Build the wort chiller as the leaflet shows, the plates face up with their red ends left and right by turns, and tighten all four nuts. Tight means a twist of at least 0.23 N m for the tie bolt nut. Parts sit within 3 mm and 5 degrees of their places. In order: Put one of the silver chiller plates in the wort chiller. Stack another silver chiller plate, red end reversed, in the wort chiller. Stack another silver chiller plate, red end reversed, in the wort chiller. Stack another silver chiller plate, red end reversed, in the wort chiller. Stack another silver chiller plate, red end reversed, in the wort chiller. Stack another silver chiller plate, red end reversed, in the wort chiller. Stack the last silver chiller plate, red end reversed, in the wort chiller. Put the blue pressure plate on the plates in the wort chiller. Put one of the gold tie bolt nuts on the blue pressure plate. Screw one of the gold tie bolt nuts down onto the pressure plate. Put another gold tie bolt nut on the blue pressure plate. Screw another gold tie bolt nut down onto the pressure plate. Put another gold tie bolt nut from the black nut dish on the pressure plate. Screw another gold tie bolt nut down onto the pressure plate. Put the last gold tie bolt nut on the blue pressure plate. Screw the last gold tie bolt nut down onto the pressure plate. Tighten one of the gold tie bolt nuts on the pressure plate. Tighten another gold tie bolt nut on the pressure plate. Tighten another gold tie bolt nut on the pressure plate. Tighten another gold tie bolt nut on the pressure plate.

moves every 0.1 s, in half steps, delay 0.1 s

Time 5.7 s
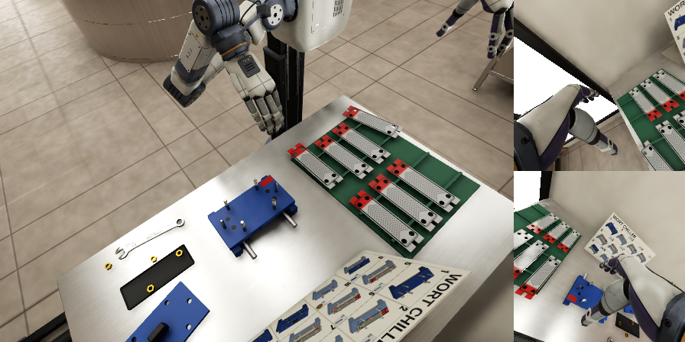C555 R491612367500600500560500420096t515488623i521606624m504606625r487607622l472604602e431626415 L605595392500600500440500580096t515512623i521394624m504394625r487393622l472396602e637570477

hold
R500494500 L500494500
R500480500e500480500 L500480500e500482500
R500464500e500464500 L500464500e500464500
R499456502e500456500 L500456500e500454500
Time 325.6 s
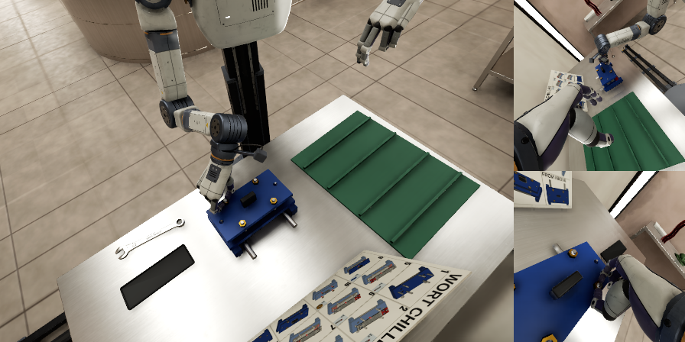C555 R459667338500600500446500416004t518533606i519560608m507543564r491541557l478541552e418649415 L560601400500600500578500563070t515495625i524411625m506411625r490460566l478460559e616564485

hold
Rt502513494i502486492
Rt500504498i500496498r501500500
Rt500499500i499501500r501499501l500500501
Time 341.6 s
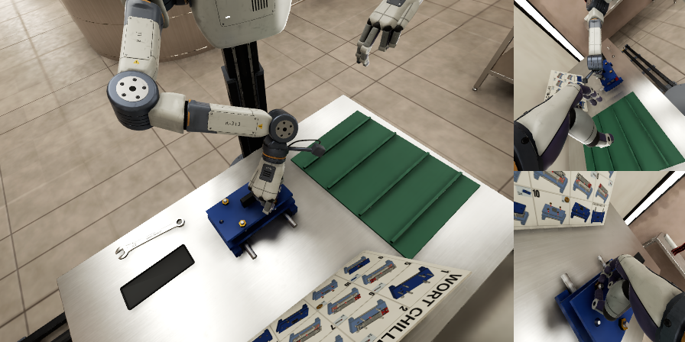C555 R493668336500600500452500412006t515532607i518560609m506545563r490543556l478541551e425591359 L560601400500600500578500563070t515495625i524411625m506411625r490460566l478460559e616564485

hold
hold
R497504501502532501500
R497504501502558501500e539520509
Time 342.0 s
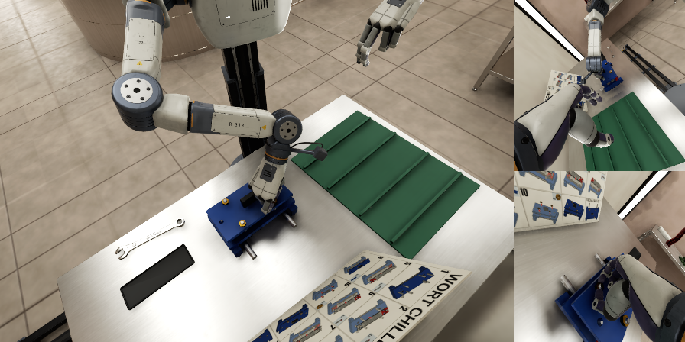C555 R493668336501600500447500415006t515532607i518560609m506545563r490543556l478541551e427592359 L560601400500600500578500563070t515495625i524411625m506411625r490460566l478460559e616564485

R497504501500548500500
hold
Rt508518489
hold
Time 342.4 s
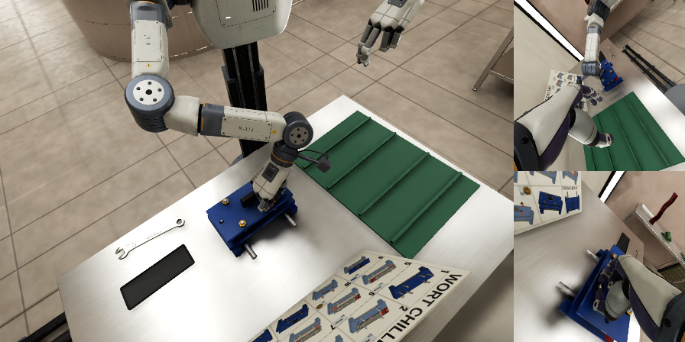C555 R493667336501600499427500431006t513532607i518560609m506545563r490543556l478541551e432595360 L560602400500600500578500563070t515495625i524411625m506411625r490460566l478460559e616565485

hold
R497504501502520501500
R497504501502534501500
R497504501500530500500
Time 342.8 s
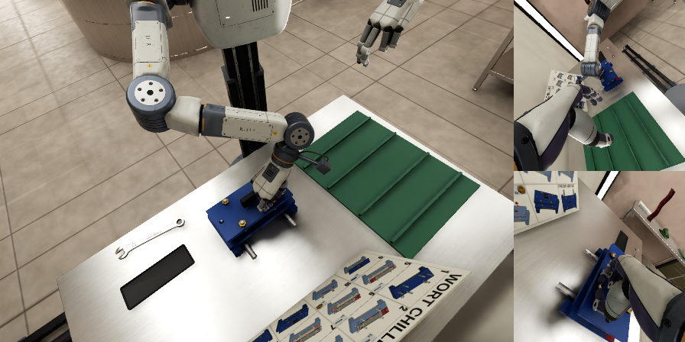C555 R493668336501600500422500437006t514532607i518560609m506545563r490543556l478541551e433595360 L560601400500600500578500563070t515495625i524411625m506411625r490460566l478460559e616565485

hold
hold
hold
R497500501502500501500t505510495i502490494
R497498501502498501500t499500500i500499500
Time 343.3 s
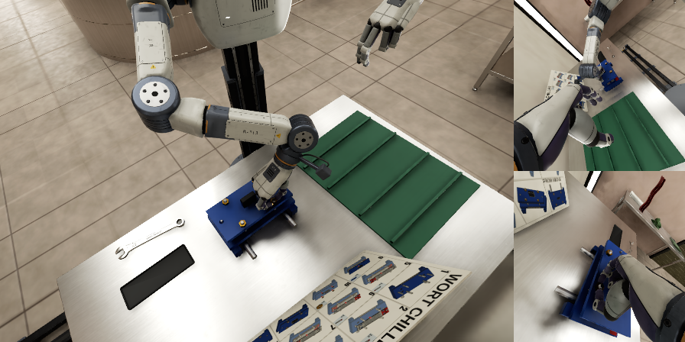C555 R493668336501600499417500444006t514532607i518560609m506545563r490543556l478541551e435597361 L560601400500600500578500563070t515495625i524411625m506411625r490460566l478460559e616565485

R497498501500496500500t500498500i500502500
R498498499500486500500t499495501i499504500
R499498497500446500500t501493501i499508499m500499503r500499502l500499502e466476489
R501498498500406500500t502495500i499506499m500499507r500496504l500499504
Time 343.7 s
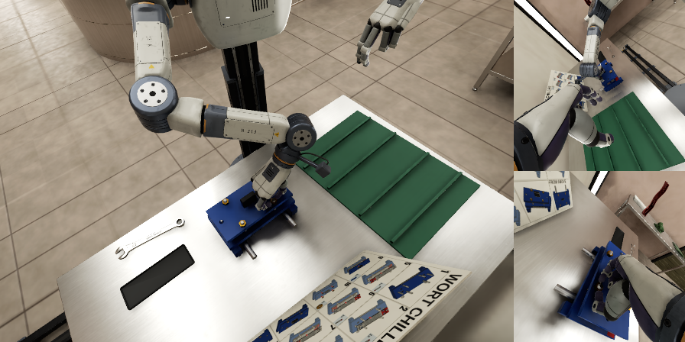C555 R492667336500600500423500437011t513528608i518563609m506545563r490543556l478541551e434597361 L560601400500600500578500563070t515495625i524411625m506411625r490460566l478460559e616565485

R499498497498384499500t503500499i500503499m500498507r500499505l500499503e421452483
R499500497500378500500m500500506r500499503l501498503
R500500500500378500500t502502499i500499500m500500505r500501504l501498503e411452494
R500498500501388498500l501499503
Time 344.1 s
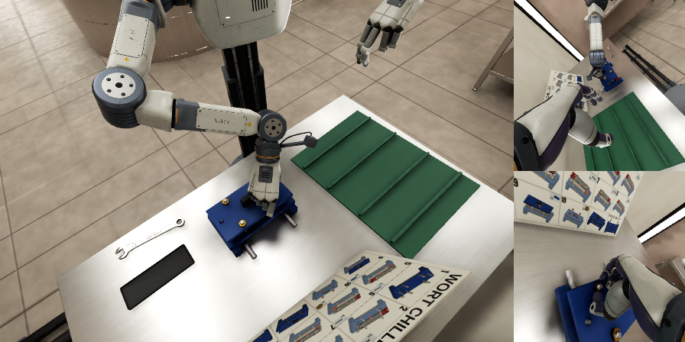C555 R492667335499600500492500400014t516527607i517567608m506543571r490541561l478539556e420588358 L560601400500600500578500563070t515495625i524411625m506411625r490460566l478460559e616565485

R500498500501426498500r500500503
Rr500500502l500500502
hold
Rr500499501
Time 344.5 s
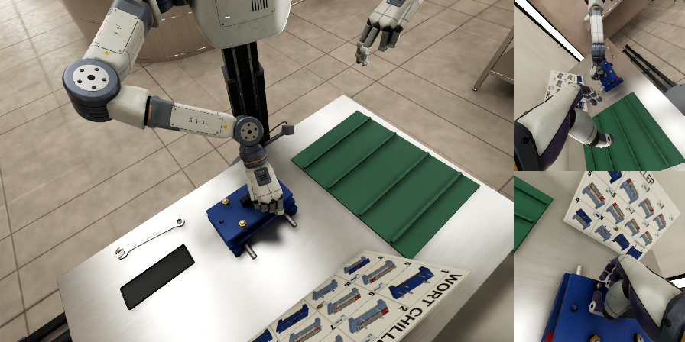C555 R492667335500600500534500406013t517527606i517567608m506543574r490541565l479539559e408582358 L560601400500600500578500563070t515495625i524411625m506411625r490460566l478460559e616564485

Rr500499501
R500502500t500505500i501495500m500500501
R500504500
R500506500i500495500
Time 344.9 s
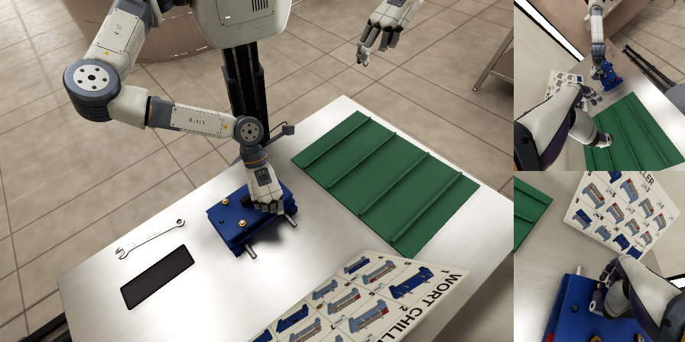C555 R492667335500600500534500406009t517530607i518564608m506543574r490540566l478538559e408583358 L560601400500600500578500563070t515495625i524411625m506411625r490460566l478460559e616564485

Ri500495500
Rt500497500i500495500
Rt501500499i501497499
Rt501509495i502491494m500500498r500500498l501501498
